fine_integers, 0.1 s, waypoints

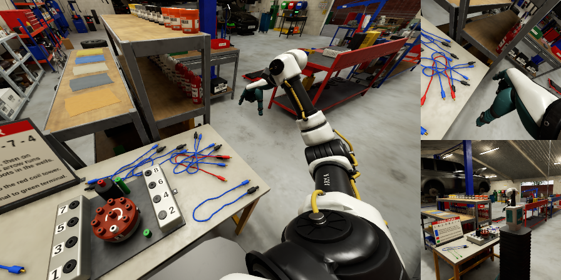R 479 -488 311, -6 10 -99, 99 13 -5, 72, tips 15 -12 123, 15 105 124, 6 44 75, -10 40 66, -21 39 60. Base. Head -30 42. Camera 77 -51 651, 62 -37 -69, -50 -87 1
47904,-48788,31069,-20008,-22762,-527,7181,1507,-1228,12299,1512,10542,12368,618,4363,7459,-984,3989,6604,-2100,3864,5982,0,0,0,-5228,7354

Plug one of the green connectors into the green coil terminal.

47931,-48843,31036,-20063,-22677,-564,7158,1492,-1200,12307,1593,10564,12423,613,4388,7477,-971,4019,6754,-2071,3863,5963,-495,3303,847,-5193,7364
